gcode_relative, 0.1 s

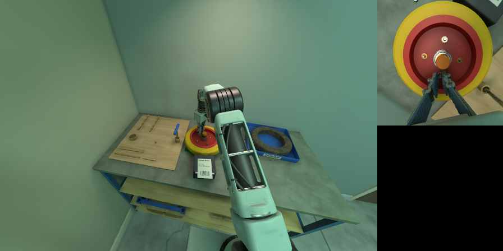R 638 188 987, 1 0 -100, -82 58 -1, 12. Base. Camera 3 151 1593, 74 14 -65, 19 -98 0

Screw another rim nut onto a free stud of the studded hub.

G91 G1 X0.0 Y0.0 Z0.0 A0.1 B0.2 C-10.9 S0.0
